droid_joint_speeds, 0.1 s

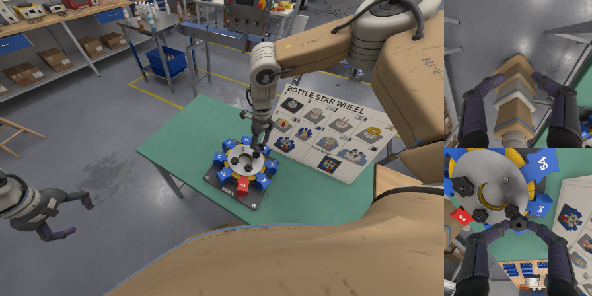R joints 106 23 -123 94 -73 20 -144, 367 -267 149, -20 -11 -97, 50 -86 -1, 27, tips 0 -21 146, 0 23 146. L joints 107 58 -117 130 -75 -1 -55, 289 347 152, 0 0 -100, 83 -56 0, 47, tips 0 32 146, 0 -32 146. Torso joints 580. Base. Head -17 54. Camera 87 -21 619, 55 -17 -82, -30 -95 0

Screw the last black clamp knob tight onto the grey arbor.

[-0.04, -0.79, -0.17, -0.76, 0.07, 0.19, -0.92, 0.91, 0.000, 0.022, -0.011, 0.000, -0.030, -0.020, 0.00, 0.00, 0.00, 0.01, 0.00, 0.00, 0.01, 0.62, 0.000, 0.000, 0.000, 0.000, 0.000, 0.000, 0.000, 0.000, 0.000, 0.00, 0.00, 0.00]
